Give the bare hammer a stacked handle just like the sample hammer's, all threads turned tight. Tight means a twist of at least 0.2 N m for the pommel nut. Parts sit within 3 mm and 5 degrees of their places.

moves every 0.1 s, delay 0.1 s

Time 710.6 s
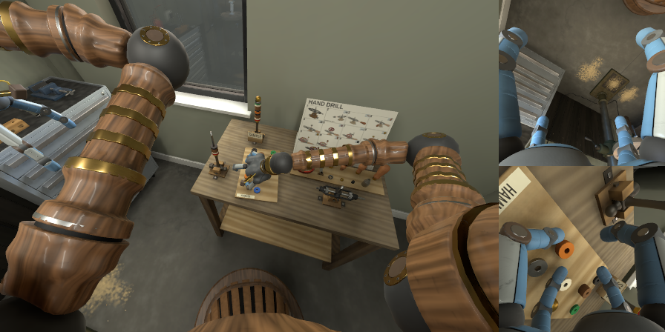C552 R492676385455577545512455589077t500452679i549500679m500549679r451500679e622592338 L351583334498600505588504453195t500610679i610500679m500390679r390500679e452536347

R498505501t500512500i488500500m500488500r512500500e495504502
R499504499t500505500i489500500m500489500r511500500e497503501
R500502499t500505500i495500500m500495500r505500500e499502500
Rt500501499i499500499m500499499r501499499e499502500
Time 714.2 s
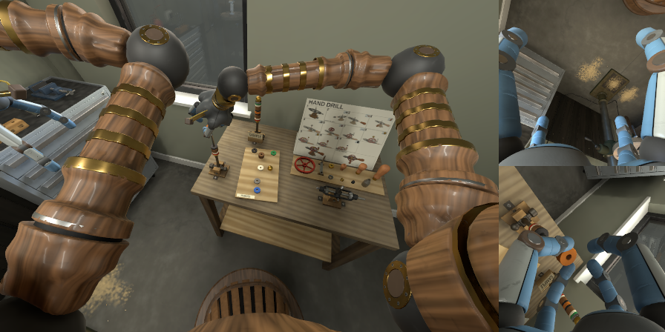C552 R453612399455577545512455588036t500469679i525500675m500525675r467502678e588547358 L351583334498600505588504453195t500610679i610500679m500390679r390500679e452536347

R500506498
R500506498
R500506499
R500506499
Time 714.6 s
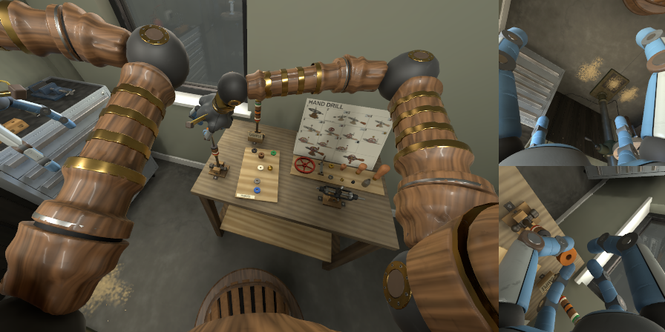C552 R453615399455577545512455588036t500469679i525500675m500525675r467502678e588549359 L351583334498600505588504453195t500610679i610500679m500390679r390500679e452536347

R501508499e498504501
R501511499
R500517499
R500525499
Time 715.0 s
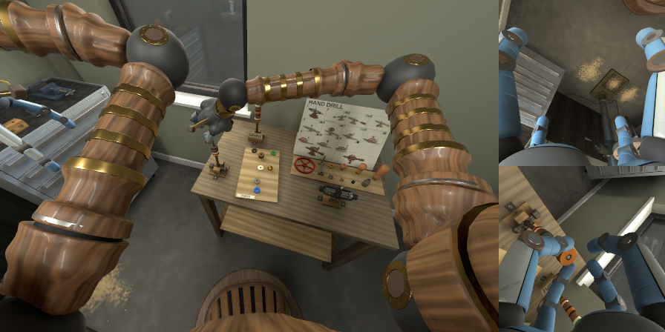C552 R453620399455577545512455588036t500469679i525500675m500525675r467502678e588551359 L351584334498600505588504453195t500610679i610500679m500390679r390500679e452536347

R501530499e498520502
R501530498e496518502
R500524498
R500516499500500500500
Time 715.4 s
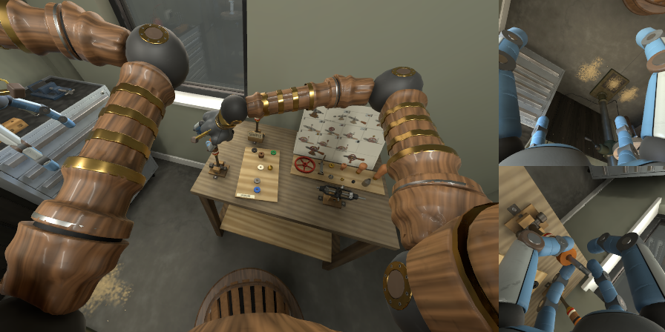C552 R453632399455577545512455588036t500469679i525500675m500525675r467502678e587559360 L351583334498600505588504453195t500610679i610500679m500390679r390500679e452536347

R501509499
R501502499
hold
hold
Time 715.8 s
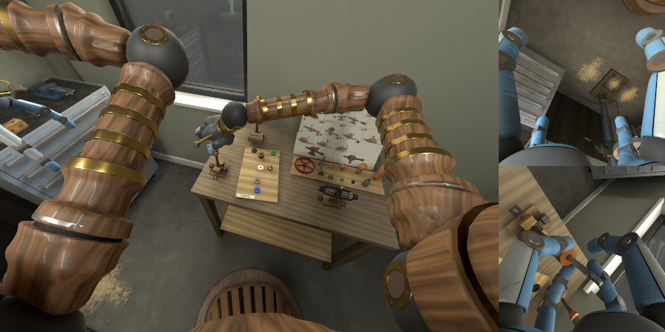C552 R453636399455577545512455588036t500469679i525500675m500525675r467502678e587563360 L351583334498600505588504453195t500610679i610500679m500390679r390500679e452535347

R500499499
hold
Rt500501499i506500503m500504502r501496500
Rt500484505i523500508m500524508r485496505
Rt500455508i571500507m500541510r436496504
Rt500432501i595500491m500568503r408499490
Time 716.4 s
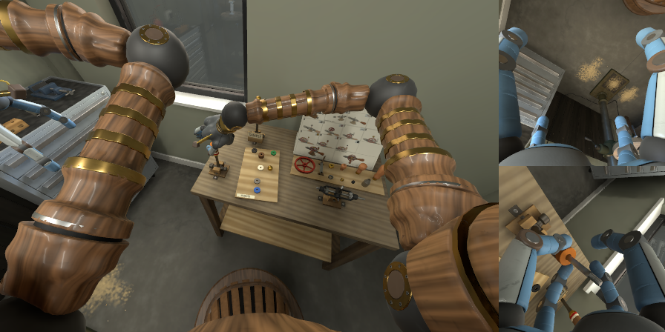C552 R453636399455577545512455588060t500459682i541500682m500539681r458500682e587563360 L351583334498600505588504453195t500610679i610500679m500390679r390500679e452535347

Rt500449498i588500476m500552499r413501476
Rt500470494i546500481m500538494r455501481
Rt500488496i517500490m500521494r483501490
Rt500491496i509500492r488500490
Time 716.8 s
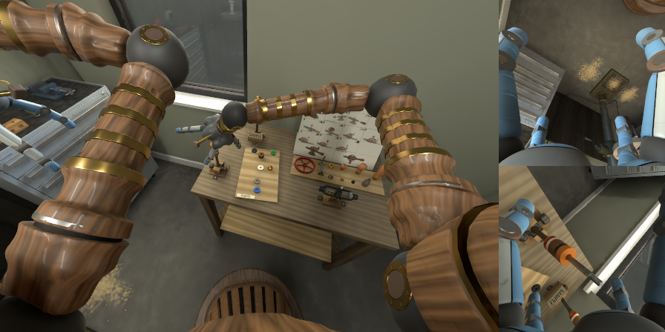C552 R453636399455577545512455588185t500396681i637500666m500601682r365500666e587563360 L351583334498600505588504453195t500610679i610500679m500390679r390500679e452535347

Rt500494498i506500495m500506498r490500492
Ri505500496
Rt500499500i505500496
R505499500499501500500t500510500i505500496m500494500
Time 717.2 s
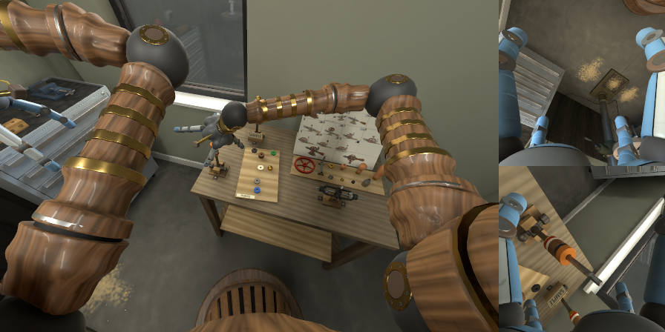C552 R453636399455577545512455588195t500389679i642500661m500610679r354500657e587563360 L351583334498600505588504453195t500610679i610500679m500390679r390500679e452535347

R512497502498503499500t500514500m500488500
R520497505496506498500t500512500m500488500e509491497
R527499508493508497500t500508500m500489500e512489496
R530503510492509497500t500505500m500489500e511494496
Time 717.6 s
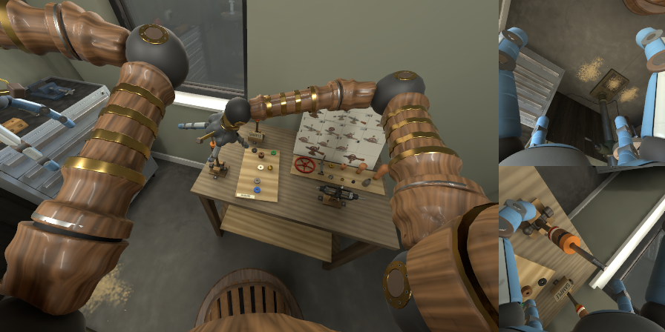C552 R459635401459580544517459590174t500403679i646500658m500597679r354500657e589560359 L351583334498600505588504453195t500610679i610500679m500390679r390500679e452535347

R529507511492509497500t500505500m500489500e508497497
R526512511492509497500t500506500m500489500
R523513512492510497500t500507500m500489500
R521515512492510496500t500508500m500489500
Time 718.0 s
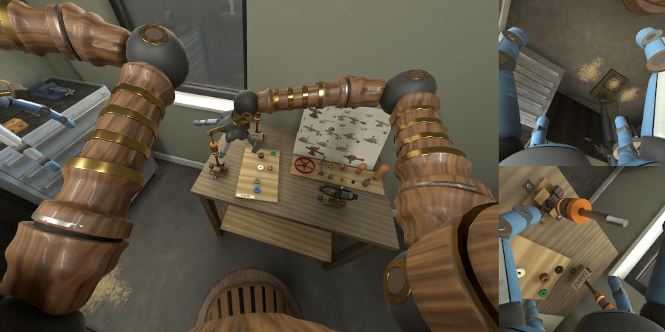C552 R472640406469587539528469591153t500411679i646500658m500583679r354500657e594559358 L351583334498600505588504453195t500610679i610500679m500390679r390500679e452535347

R519518511492509496500t500508500m500489500
R516519510493509497500t500508500m500488500e492505503
R516519511493510497500t500508500m500488500e492505503
R516518511492510496500t500508500m500488500
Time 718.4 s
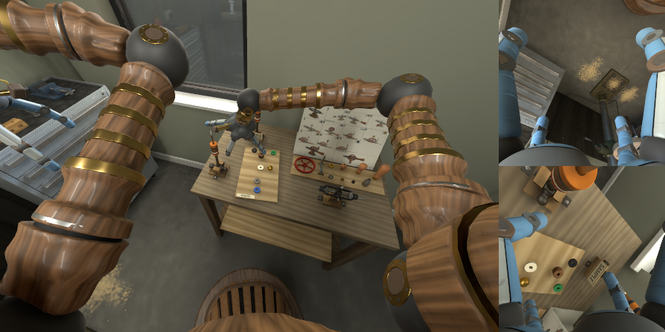C552 R480648411478592532540479589128t500421679i646500658m500569679r354500657e593561358 L351583334498600505588504453195t500610679i610500679m500390679r390500679e452535347

R515519511492509496500t500508500m500488500
R515519511492509497500t500509500m500488500
R515520511492510497500t500511500m500487500
R515520512493510497500t500512500m500487497
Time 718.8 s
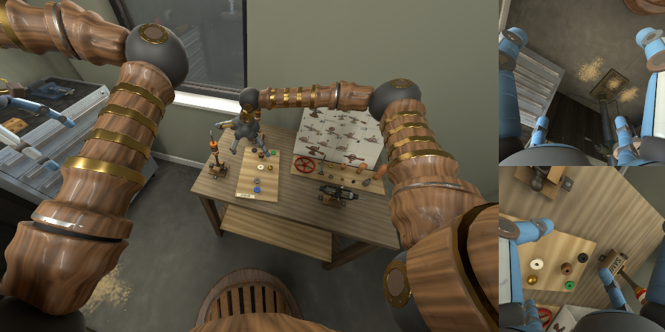C552 R487657416487597522552488585102t500432679i646500658m500555679r354500657e591565359 L351583334498600505588504453195t500610679i610500679m500390679r390500679e452535347

R515520512493509497500t500512500m500487492e486512504
R515521513492509497500t500513500m500489489e484512504
R516522514492510496500t500513498m500488487e484514503
R517525513493510496500t500513493m500496494e482518504
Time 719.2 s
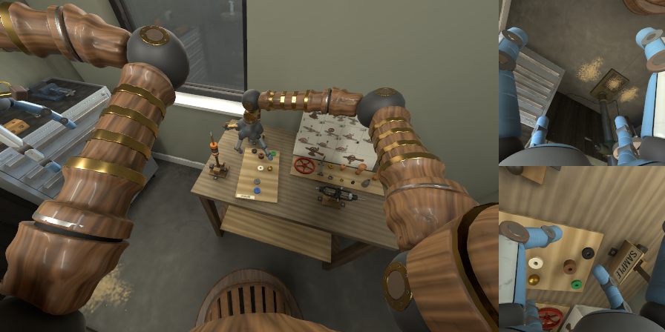C552 R494668422494599511563495577069t500449679i646500658m500538669r354500657e586572360 L351584334498600505588504453195t500610679i610500679m500390679r390500679e452536347

R517523514493509497500t500512489m500496496e483517503
R516521513494508498500t500510487m500497498
R513517510496506498500t500509493m500499498
R509511506498503498500t500502501i497500503m500495497r502500502
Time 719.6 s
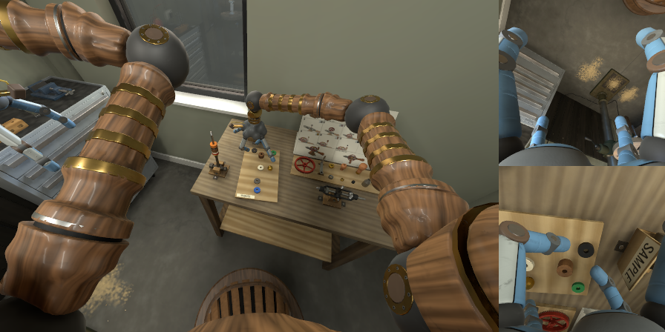C552 R501677427499600501573500569048t500465666i646500658m500532663r354500657e580578361 L351583334498600505588504453195t500610679i610500679m500390679r390500679e452535347

R504504502t500498501i500500499m500499500r501500500
Rt500500497
Rt500503496i501500499
Rt500501499m500499500
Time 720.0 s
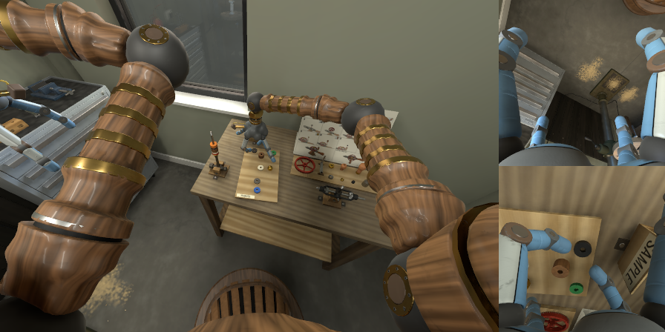C552 R503679428500600500574500568045t500466664i642500661m500530663r359500662e578580361 L351583334498600505588504453195t500610679i610500679m500390679r390500679e452535347

R500503500t500501499m500498500r495500495
R500510500t500503499m500495500
R500514499500501500500
R500513499m500495500
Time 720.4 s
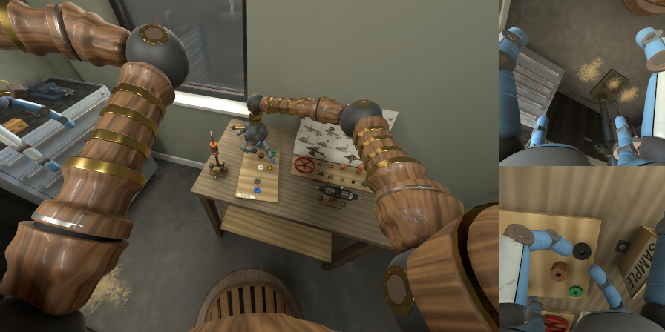C552 R503682429500600500574500567039t500469663i643500660m500527663r360500663e578581361 L351583334498600505588504453195t500610679i610500679m500390679r390500679e452535347

R500509499t500505500m500495500
R501505499t500505500m500495500
Rt500505500m500495500
Rt500505500m500495500
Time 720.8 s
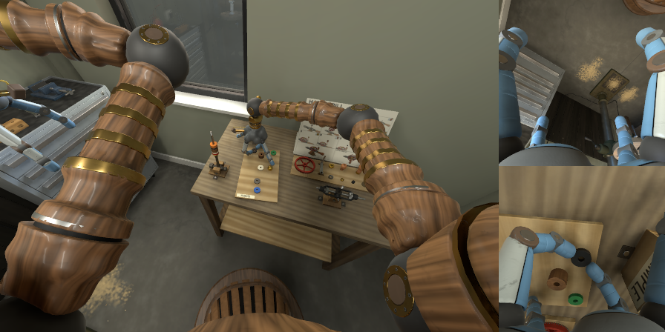C552 R503686429500600500574500567028t500475663i644500660m500522663r360500663e577584361 L351583334498600505588504453195t500610679i610500679m500390679r390500679e452535347

Rt500500499m500498499
Rt500502498i500500499m500495496r496500497
R500496499i498500502r499500499
R500487499t500504498i497500503m500495497r501500501e497491502
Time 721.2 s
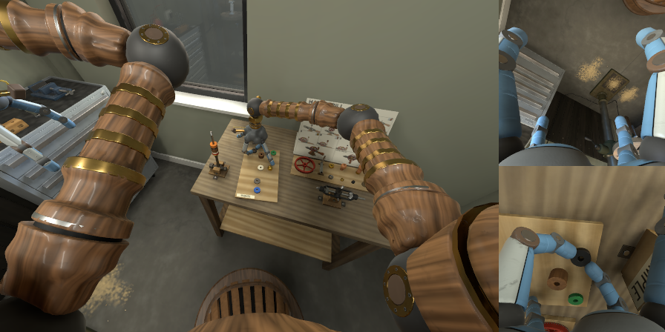C552 R503686429500600500574500567025t500475662i641500662m500520662r358500661e577584361 L351583334498600505588504453195t500610679i610500679m500390679r390500679e452535347

R499474498i498500502r503500503
R499461497t500504498i497500502m500495497r506500504
R496454495t500504497i496500503m500493496r505500504
R493451494t500505497i496500503r507500505e500475502
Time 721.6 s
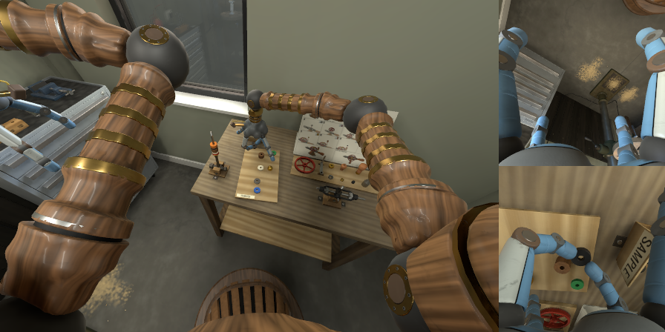C552 R503674428500600500574500567024t500476663i636500666m500520663r363500665e579578361 L351583334498600505588504453195t500610679i610500679m500390679r390500679e452535347

R491452491i498500501m500492495r508500505e497474503
R487453488t500506496i498500501m500491494e496476502
R483456485i499500501r507500504e494479502 Le500503501
R478459481r508500505e490480502
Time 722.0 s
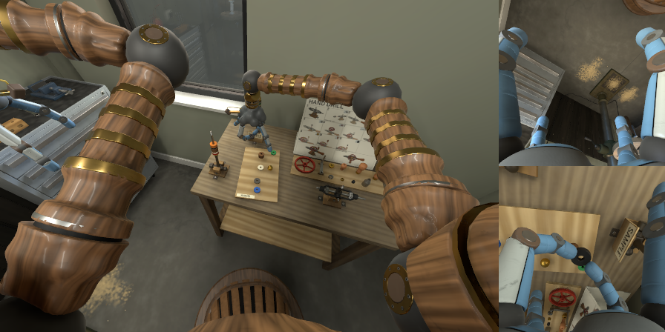C552 R497653424500600500574500567024t500476663i627500672m500520663r372500671e581566362 L351583334498600505588504453195t500610679i610500679m500390679r390500679e452536347

R474463477r508500505e487482502
R471466476e485484502
R469468476e480485503
R468468477e480485502
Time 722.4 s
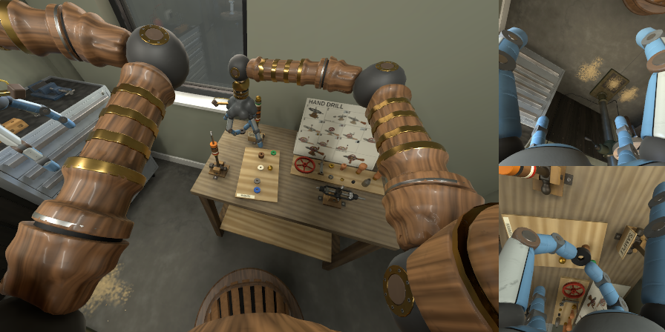C552 R486637415500600501574500567024t500476663i629500671m500520663r380500676e577557362 L351583334498600505588504453195t500610679i610500679m500390679r390500679e452536347

R468468478e477486502
R467469479e474487502
R465471479e473488501
R464472479e470489501
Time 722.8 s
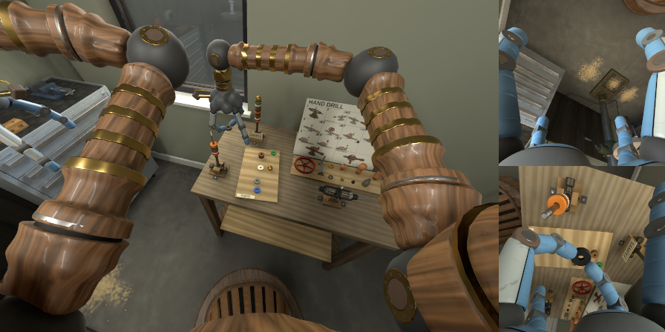C552 R471624405500600500574500567024t500476663i629500671m500520663r380500676e568549363 L351583334498600505588504453195t500610679i610500679m500390679r390500679e452536347

R466480479e470494501
R470489481e475497500
R479496486
hold
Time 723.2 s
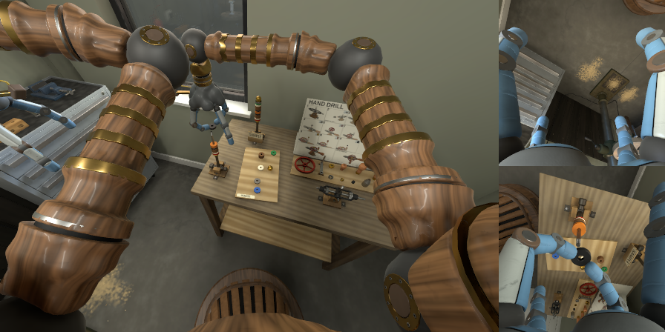C552 R457617397501600500574500567024t500476663i629500671m500520663r380500676e557545363 L351583334498600505588504453195t500610679i610500679m500390679r390500679e453536347

R500500498
hold
hold
hold
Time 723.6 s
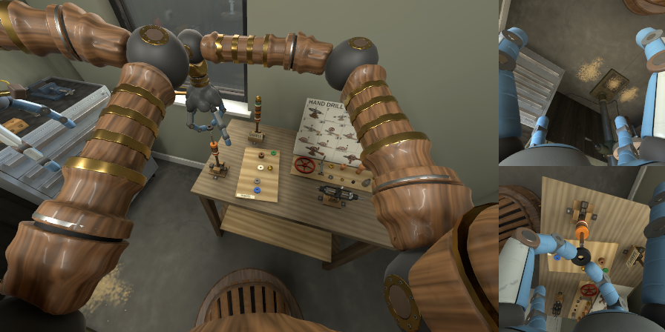C552 R456617397500600500574500567024t500476663i629500671m500520663r380500676e555545363 L351583334498600505588504453195t500610679i610500679m500390679r390500679e452536347

hold
R502499499
hold
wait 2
R501503499
